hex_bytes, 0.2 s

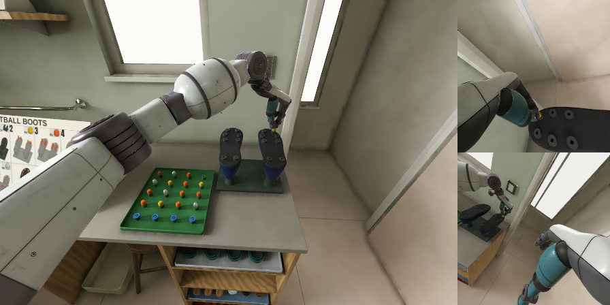R 449 45 202, 0 100 0, 5 0 100, 119, tips 21 -14 152, 30 130 154, 6 130 155. L 185 328 649, 1 100 1, -90 2 -43, 0, tips 21 -50 153, 25 -65 155, 9 -54 90. Base. Head 3 36. Camera 514, 0 59 81, 100 0 0

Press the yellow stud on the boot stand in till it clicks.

8008008008008008000008008008008008008008008008007FD7F7857800800800FFF81075B7BA81F89F7B48007FF7E1800800800800800
